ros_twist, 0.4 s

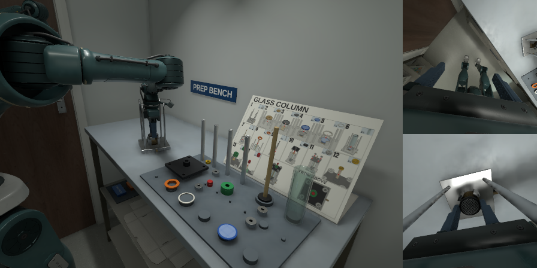R 514 -246 68, 0 0 -100, -80 -60 0, 46. L 393 137 338, 0 0 -100, 0 -100 0, 110. Base. Camera -299 -676 412, 91 22 -36, 25 -97 3

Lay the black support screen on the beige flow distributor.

right_twist: {linear: {x: 0.001, y: 0.000, z: -0.011}, angular: {x: 0.00, y: 0.00, z: 0.00}}
right_gripper: {position: 0.036}
left_twist: {linear: {x: 0.000, y: 0.000, z: 0.000}, angular: {x: 0.00, y: 0.00, z: 0.00}}
left_gripper: {position: 0.110}
cmd_vel: {linear: {x: 0.000, y: 0.000}, angular: {z: 0.000}}
